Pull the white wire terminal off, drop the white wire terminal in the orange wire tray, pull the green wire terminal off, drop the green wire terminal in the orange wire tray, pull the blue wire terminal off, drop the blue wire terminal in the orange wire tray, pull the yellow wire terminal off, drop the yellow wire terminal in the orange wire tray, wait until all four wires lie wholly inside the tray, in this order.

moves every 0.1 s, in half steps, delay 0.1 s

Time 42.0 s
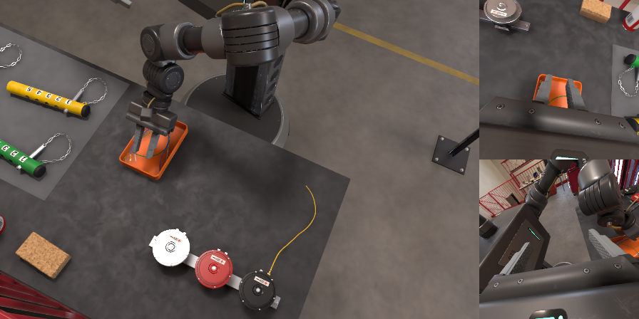C564 R455668440588536471463517409110e369691495 L455730360473576441409500542028e517639379

L593506430498500502500e604518436
L593508428e612532435
L593508430
L593508430
L593506430e628548457
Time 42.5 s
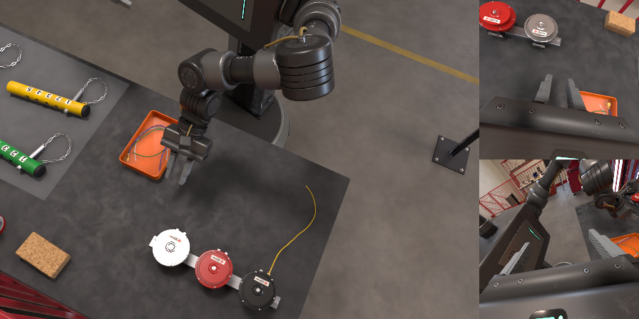C564 R455668440588536471463517409110e369691495 L477731343472575441410500543028e542643365

L593506430e633556463
L595508429
L593508428e631560485
L593508430498498500500e625562495
L593506430e620556506
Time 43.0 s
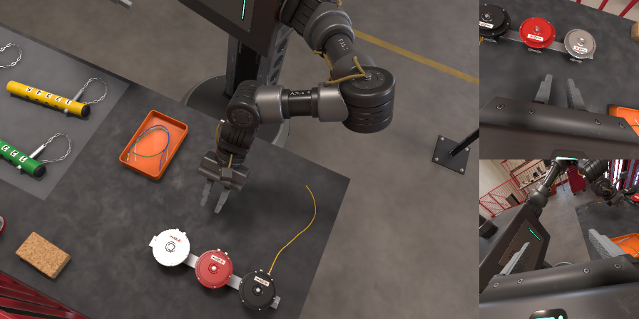C564 R455668440588537471463517409110e369691495 L500733326472575441409500543028e574655358

L593506430e613550515
L593506430498500502500e604544522
L591508432
L588510434
L582514437
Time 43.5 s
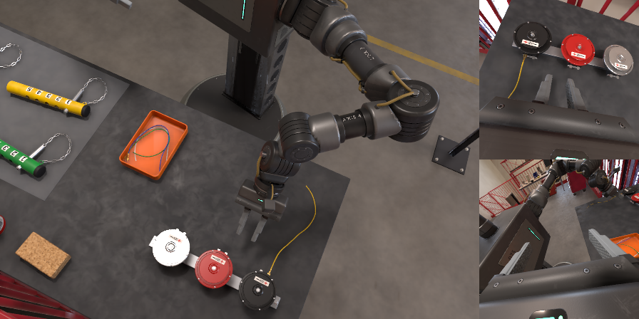C564 R455668440588537471463517409110e369691495 L522735309472575440409500542028e601667361

L569516448e554546521
L553514460e537536514
L533510476e519518508
L513504489e506504503
L502500498
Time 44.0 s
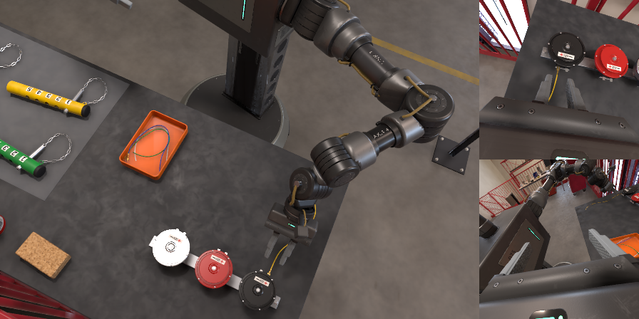C564 R455668440588537471463517409110e369691495 L538738298472574440409500542028e612676366

hold
hold
L497510492500500500483
L492522481
L489530477
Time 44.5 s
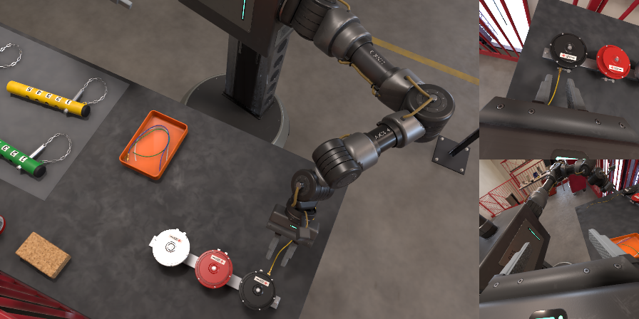C564 R455668440588537471463517409110e369691494 L538739297472574439409500542028e612676366

L489528477
L490524479
L492520483
L495516487
L495510491
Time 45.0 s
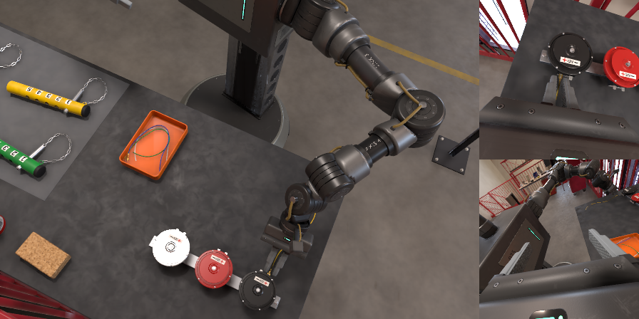C564 R455668440588537471463517409110e369691494 L536745292472574439409500542011e608678363

L496506496
hold
hold
L500500500500500500489
hold
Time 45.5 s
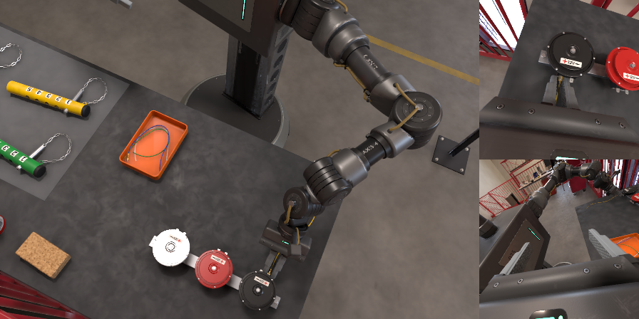C564 R455668440588537471463517409110e369691494 L535747290472574439409500542011e607678362

hold
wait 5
L502498502
L503498506
L505498511
L508498515
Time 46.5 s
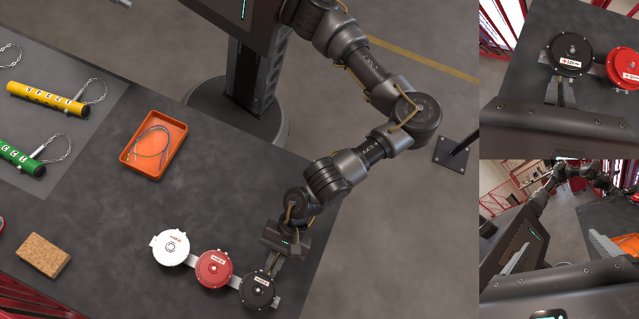C564 R455668439588537471463517409110e369691495 L535747290472574439409500542007e607678362

L510498521
L513498530
L516498538
L519498543
L514488538
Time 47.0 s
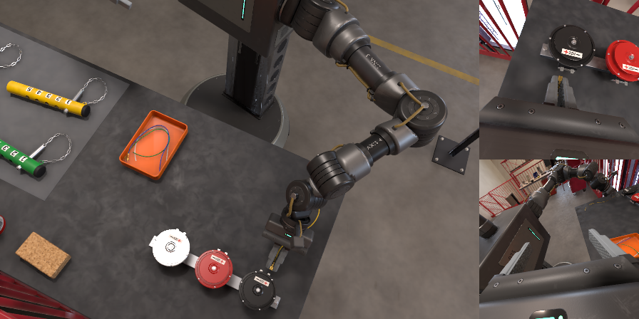C564 R455668440588536471463517409110e369691494 L537746296472574439409500542007e610679364

L504472535
L492444533
L480420534
L468404532e478450495
L460398529e467438492
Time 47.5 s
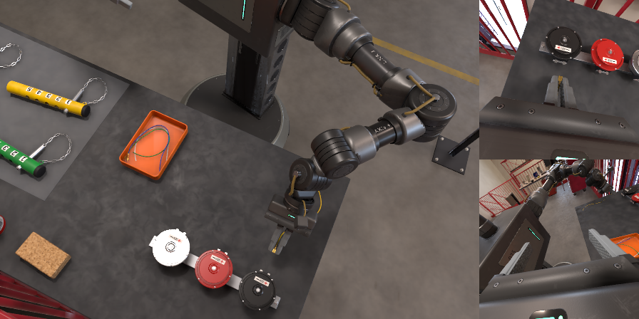C564 R455668440588537471463517409110e369691494 L536735304471574439409500542007e614677367

L453396527e457432491
L446396528e451432490
L442398527e441430491
L436400527e438422497
L432406526e433412506
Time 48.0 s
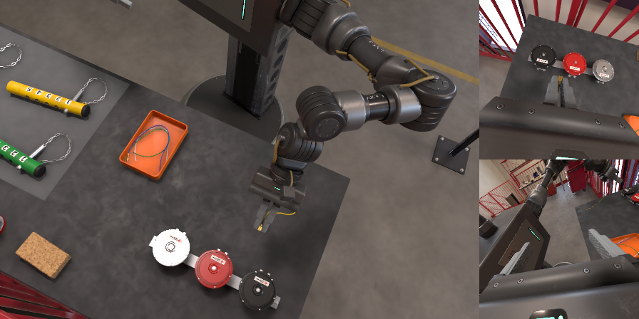C564 R455668440588537471463517409110e369691494 L524711310472574439409500542007e604662365

L426410526e428408512
L422416527e423404521
L416422528e419414523
L412428528e413428522
L406436529e409440519
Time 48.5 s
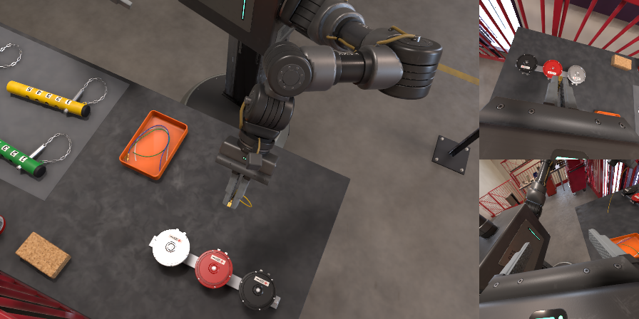C564 R455668440588537471463517409110e369691494 L506690317472574439409500542007e587640368

L402444531500502500500e406436531
L397450534e401440535
L397458538e401454535
L396466542e400468530
L394478546
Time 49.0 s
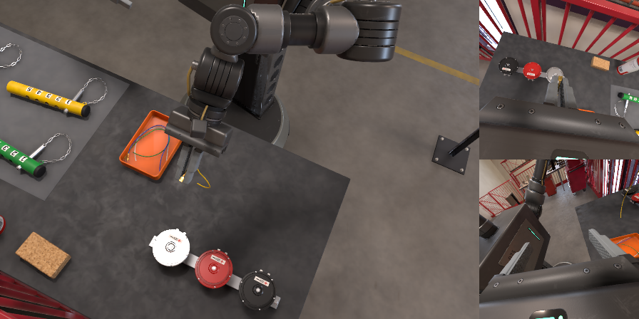C564 R455668440588537471463517409110e369691494 L482678325472575440410500543007e564626375

L393488550
L397498552e402478545
L403502553e408480549
L415508550e418490543
L430512546e432502528
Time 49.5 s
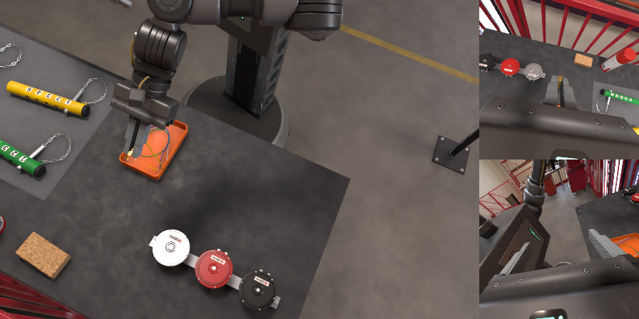C564 R455668440588537471463517409110e369691494 L457676337472575440409500542007e539621384

L443516540
L456514531
L469510525
L480506518
L489504511
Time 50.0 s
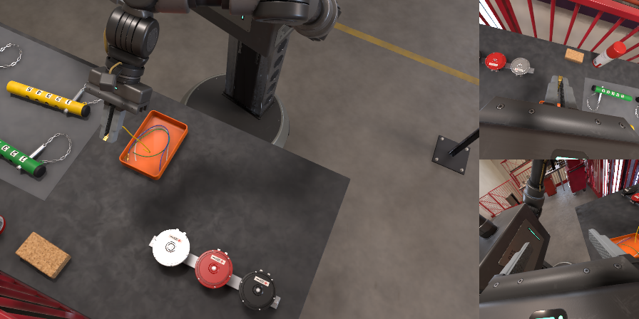C564 R455668440588536471463517409110e369691494 L445679345472575440410500543007e526622390

hold
hold
hold
hold
hold
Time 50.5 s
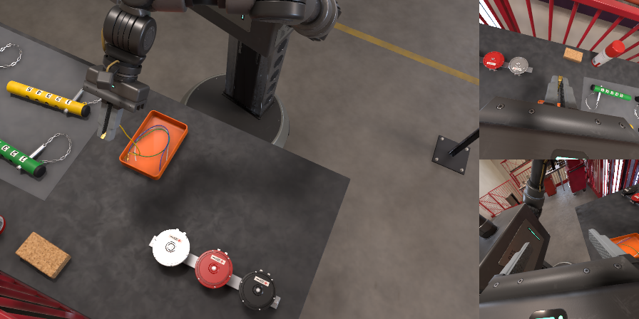C564 R455668440588537471463517409110e369691495 L444679346472575440410500543007e525622390

hold
hold
hold
L496514500
L492528503500498500500
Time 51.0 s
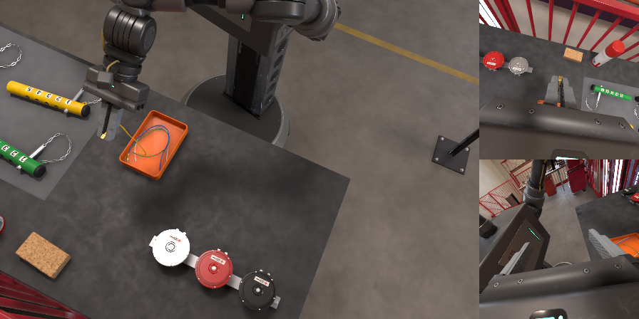C564 R455668440588537471463517409110e369691495 L444679346472574440410500543007e525622390

L490546513
L493554525500496500500
L501560540500494500500
L510562552502492500500e479508508
L513562556502492498500e480498520
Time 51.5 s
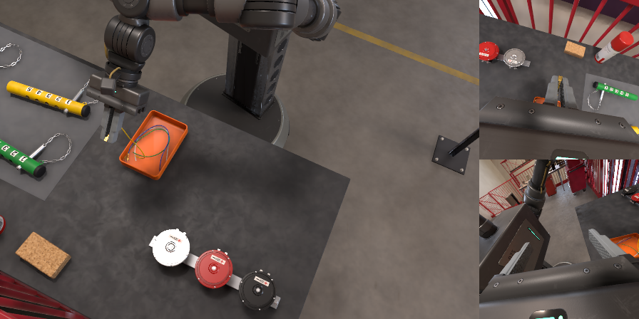C564 R455668440588537471463517409110e369691495 L443691351474574439408500540007e521626389

L516566554502492498500e475498525
L514570548502490498500e468508516
L511574540502488498500e463522508
L509580529502488498500e458532501
L505584523502488500500e456540501
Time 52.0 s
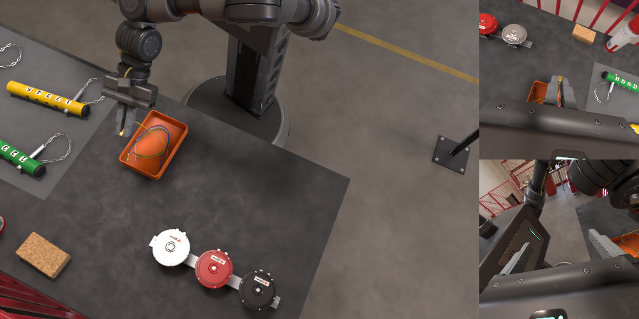C564 R455668440588537471463517409110e369691494 L446708363479576438405500532007e514627393

L506584519502488500500
L506584515500488500500
L509584507500488500500
L512584501500490500500
L515580496502490500500
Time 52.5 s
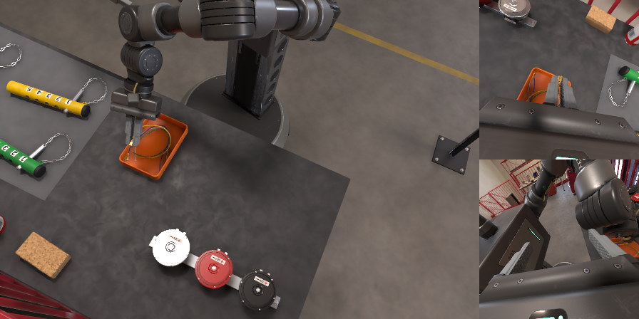C564 R455668440588537471463517409110e369691494 L448728366486576437402500522007e503638392

L513574495502490500500
L511564493500492500500
L509554495500494500500e478536497
L507542495500496500500
L506530497500496500500
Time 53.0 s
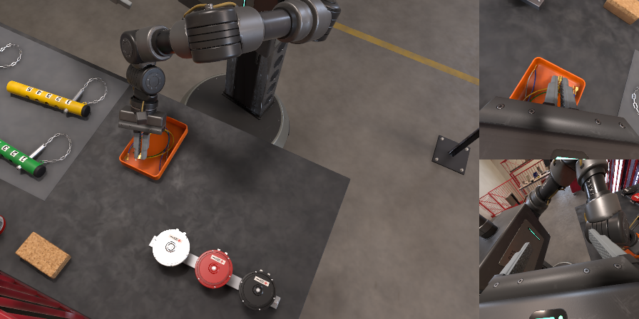C564 R455668440588537471463517409110e369691494 L450744365490576436401500516007e497650389

L504516498
hold
L502500500
hold
hold
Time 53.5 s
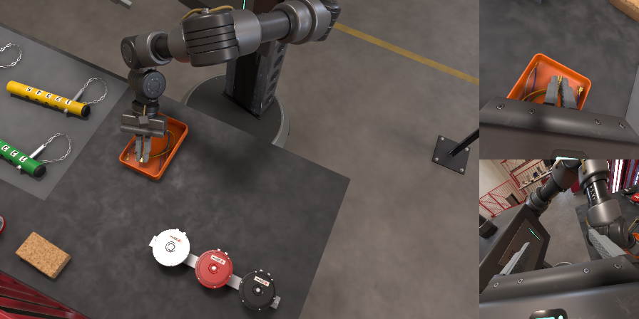C564 R455668440588536471463517409110e369691494 L451747365491576436401500514007e496652389

L500500500500500500521
hold
hold
hold
hold
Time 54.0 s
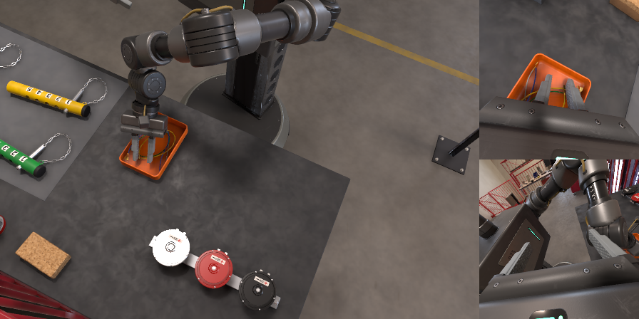C564 R455668440588536471463517409110e369691494 L451748365491576436401500514028e496653389

hold
L500488500
L500470500
L500446498
L502424498
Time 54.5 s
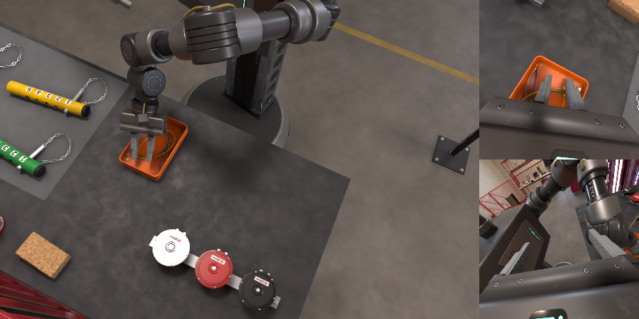C564 R455668440588536471463517409110e369691494 L451744365491576436401500514028e496651389

L510408497500504500500
L521404492500510500500e561426499
L536404482502516500500
L553412474502522498500
L564418469502526498500
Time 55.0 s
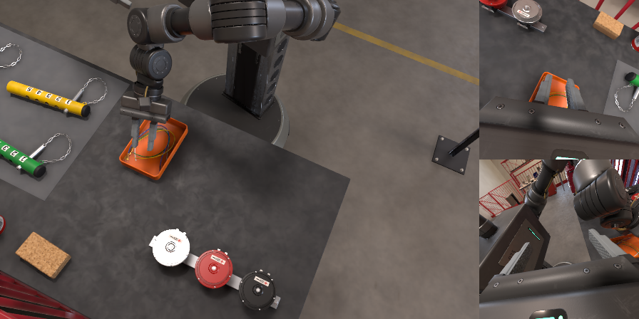C564 R455668440589536471463517409110e369691494 L456722363486577437402500522028e509636389

L568426468502528498500
L560436473502524500500
L545452479502520500500
L528472487500512500500
hold
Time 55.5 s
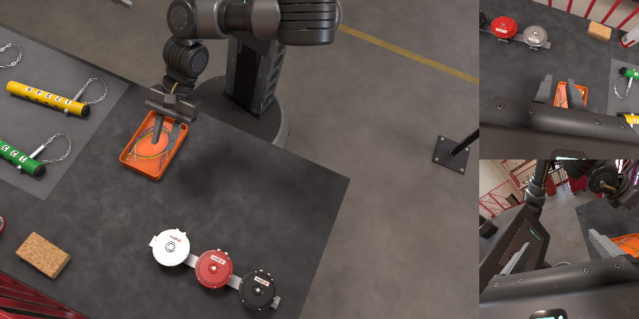C564 R455668440588537471463517409110e369691494 L470707356474578442409500541028e537625381

L502496498
hold
hold
hold
hold
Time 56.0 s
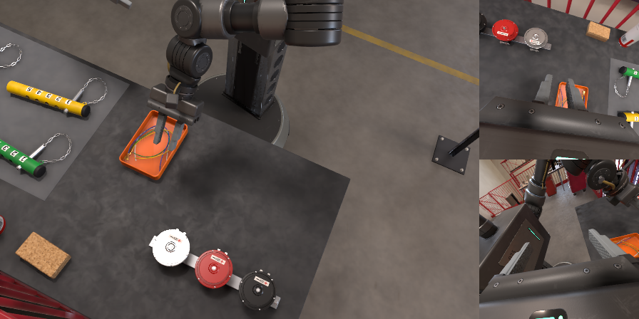C564 R455668440588536471463517409110e369691494 L470706356474577442409500542028e540625380

hold
hold
hold
hold
hold
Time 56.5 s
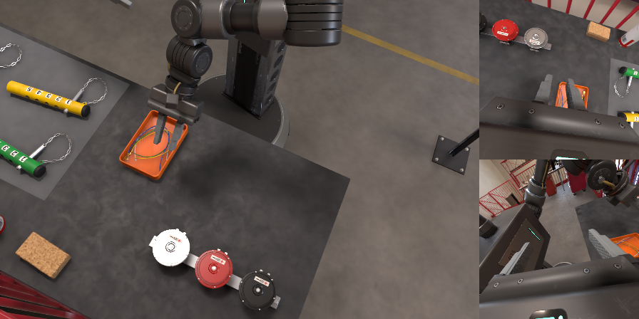C564 R455668440588537471463517409110e369691494 L470706356474577442409500542028e540625380

hold
hold
hold
hold
hold
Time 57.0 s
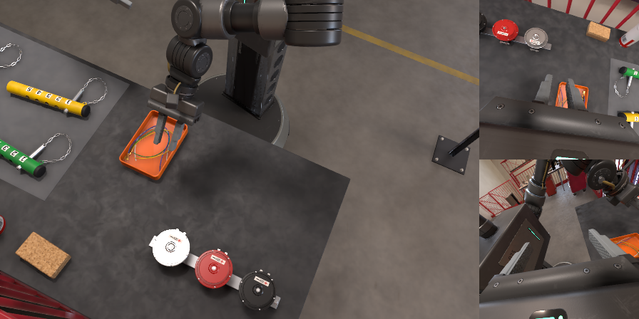C564 R455668440588537471463517409110e369691494 L470706356474577442409500542028e540625380

done
